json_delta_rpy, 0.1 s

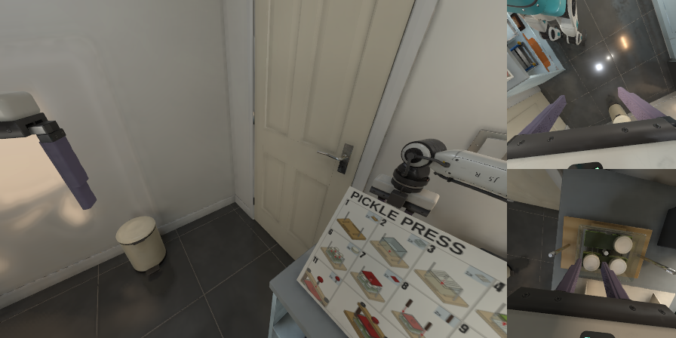R 544 -377 93, 0 0 -100, -75 -66 0, 47. L 360 356 332, 0 0 -100, -29 96 0, 128. Base. Camera 160 3 525, 86 3 -51, 3 -100 0

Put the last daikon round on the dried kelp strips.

{"right": {"position": {"x": -4.5, "y": 2.8, "z": 18.6}, "rotation": {"roll": 0.0, "pitch": 0.0, "yaw": 1.5}}}
